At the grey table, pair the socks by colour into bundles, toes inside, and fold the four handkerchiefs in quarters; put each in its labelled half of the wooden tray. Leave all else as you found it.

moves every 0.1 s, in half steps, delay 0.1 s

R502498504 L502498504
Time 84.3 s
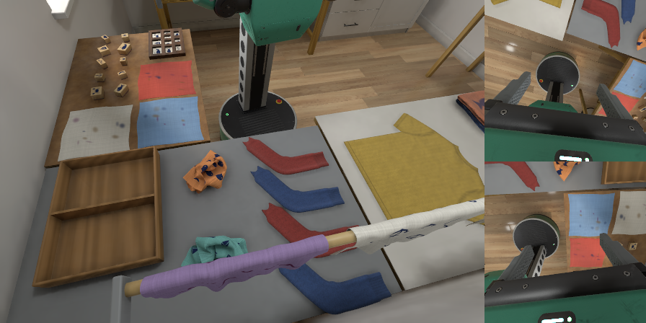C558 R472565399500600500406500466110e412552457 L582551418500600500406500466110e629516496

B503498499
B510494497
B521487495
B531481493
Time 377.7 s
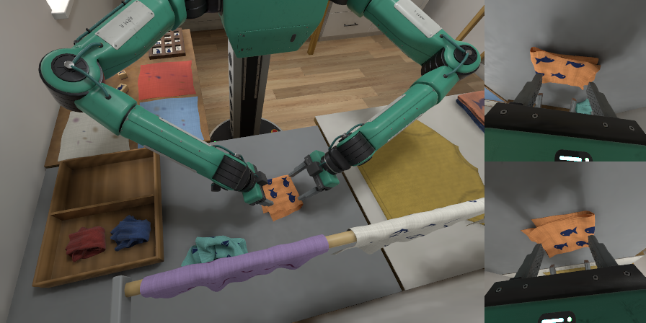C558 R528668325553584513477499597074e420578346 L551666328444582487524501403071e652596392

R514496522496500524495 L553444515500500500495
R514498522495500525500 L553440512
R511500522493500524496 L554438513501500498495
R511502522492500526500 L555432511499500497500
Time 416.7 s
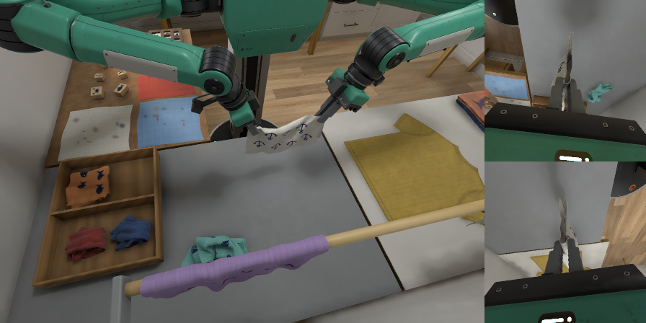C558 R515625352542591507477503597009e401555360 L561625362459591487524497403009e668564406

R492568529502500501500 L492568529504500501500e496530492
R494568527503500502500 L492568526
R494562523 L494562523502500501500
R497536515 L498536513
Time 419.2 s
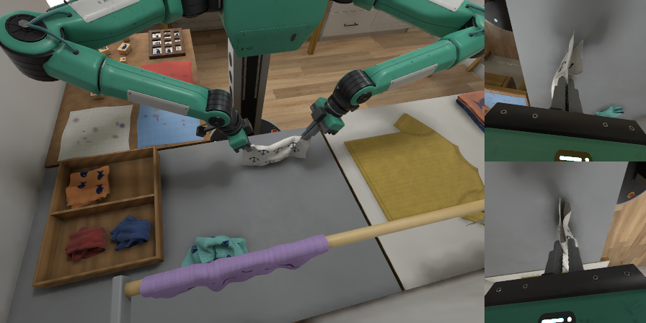C558 R513653356541591511477499597009e404568356 L560653367458590491524501403002e666581404

R506524473509500501500 L506524473509500501500e487508487
R506524473509500501500 L506524473508500503500e491506489
R506522473508500503500 L506524473508500503500
R506520470508500503500 L506522473511500502500
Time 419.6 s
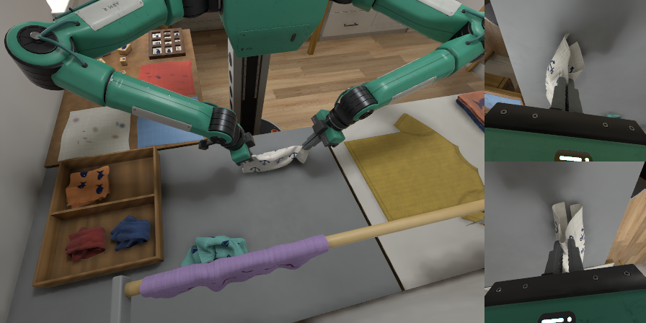C558 R515660350540590517477492597009e408572353 L561659361457590497524508403002e664583402

R507522468511500502500 L506522470511500502500
R507522468511500502500 L507522468511500502500
R507520468511500502500 L507520468511500502500
R507518468511500502500 L507518468512500504500
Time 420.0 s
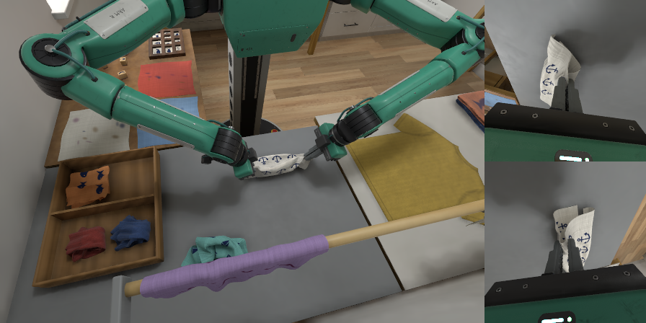C558 R516665343538590524477484596009e413575350 L563664354455589504523516404002e662586399

R506516470512500504500e531516483 L509516470513500502500
R506516470512500504500e534516482 L508516471513500502500
R507516468513500502500e533520484 L506516470512500504500
R506516470515502503500 L508516471514500505500
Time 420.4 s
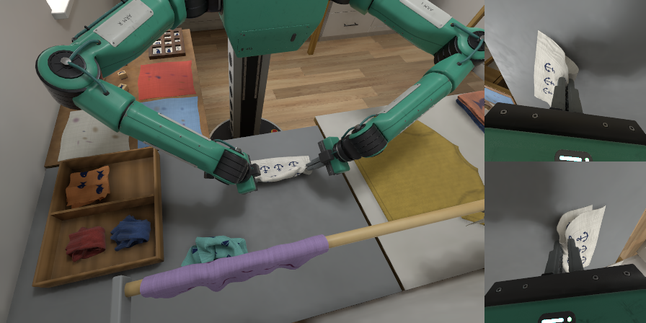C558 R518669336535588532477475594009e419579346 L565669346453587513523526406002e658590396

R506512470514502505500 L506514473515500503500
R505512475512500504500 L505510475513500502500
R504510476512500504500 L504510476512500501500
R505508479511500502500 L505510479511498502500
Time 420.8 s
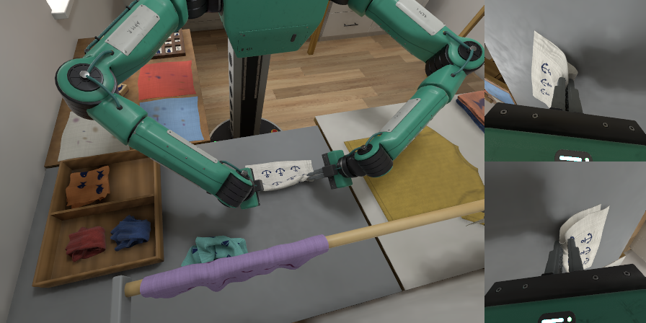C558 R519672330534585541479465591009e426584344 L566672340451584522522536409002e653595392

R504508481511500502500 L506510480511498502500
R505508482511500502500 L505508482511500502500
R504506483508500503500 L503506485511500502500
R501502491506500502500 L503502492
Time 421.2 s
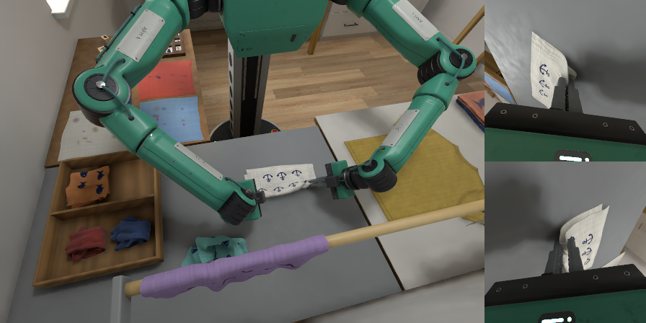C558 R521674325532581548479456587009e432587342 L568674335449581529522544413002e648598389

hold
R501498503
L501498503
R501498503500500500510 L499500502500502500514
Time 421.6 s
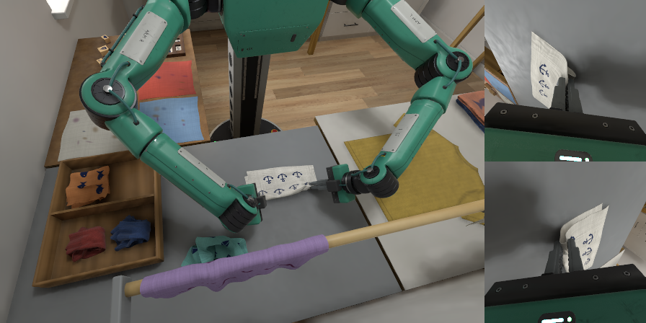C558 R521675323531580552480452586009e434589341 L568675333448580531521547415002e646599388

R500498500500500500507 L500498500
R501496496500500500514 L502496497500500500512
R502494494 L503494492
R503492492497500501512 L503492492500500500506
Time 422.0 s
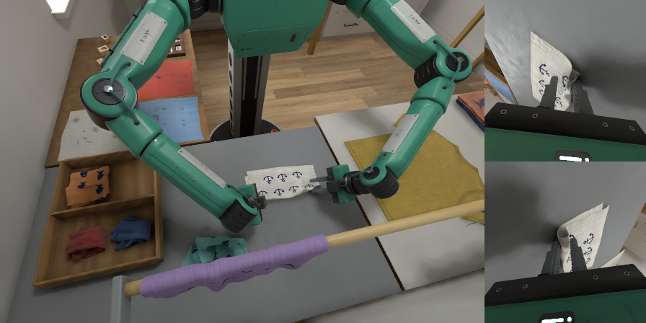C558 R521675322531580552480452586019e434589341 L568675333449580532521547414026e646599388

R502484489496500499500 L502484489496500499500
R505474486491500499500 L502476487491500499500
R504464483487500498500 L504464483488500496500
R504460483485500497500 L505458482485500497500
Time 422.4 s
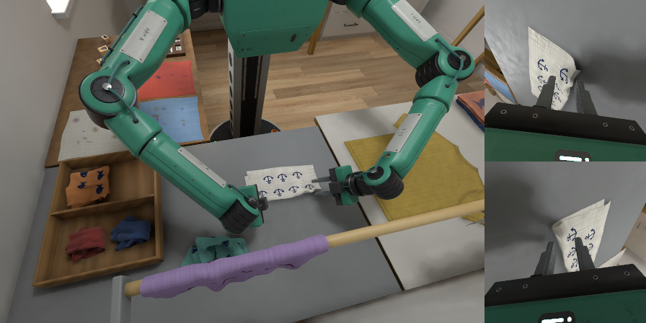C558 R522673320531581550479454587031e434587341 L569672330449581530521545413032e646597387

R502472489489500498500 L502470489489500498500
R501490498497500498503 L501490498496500499503
R500498500
hold
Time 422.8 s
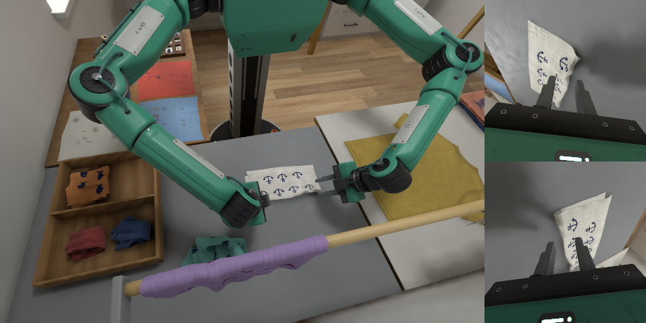C558 R523666317533584543479462590032e432583341 L569666327451584523522538410032e648593387

hold
hold
hold
R498492499496488499500 L492490512499510494500
R498486496491474499500 L485482519495522489500
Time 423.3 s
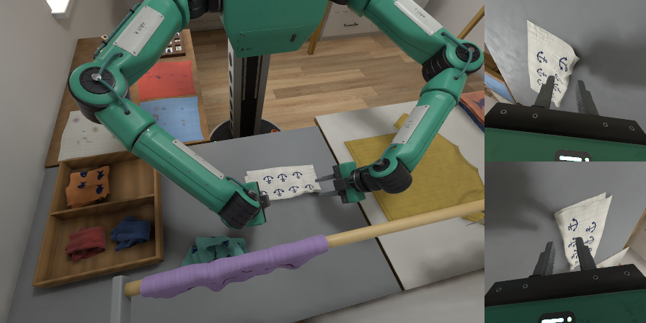C558 R522666317533584543477463590034e432583341 L570666327451584524521538410035e648593387

R498484496491470499500e523488491 L479478520493528485500
R497484498491472499503 L481480521493528485500
R497486498492472497500 L478480521492528487500
R497486498492472497500 L478482519492528487503
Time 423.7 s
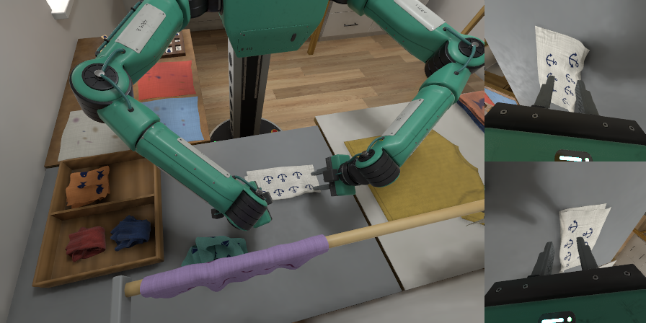C558 R522663315525587543457470585037e435580340 L565662331466590528505532405035e644588383

R498488499491472496500 L478484519492528487500e468472476
R497490501492472494500 L476486517491528489500
R497492501493472495500 L476488517489528488500
R499492502493472495500 L476490517489528488500
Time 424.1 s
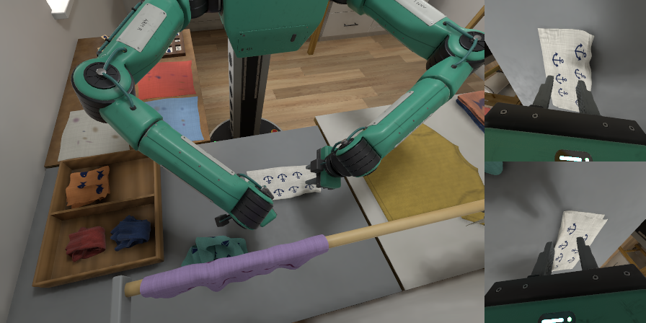C558 R521662315519588543441476577037e437580339 L560659335479594528489526404038e638582379

R501494503495472494500 L475494515488528489500
R501498503496472495500 L474496513488528489500
R501498503496472495500 L474498513486528488500
R501498503495474494500 L473498515486528488500
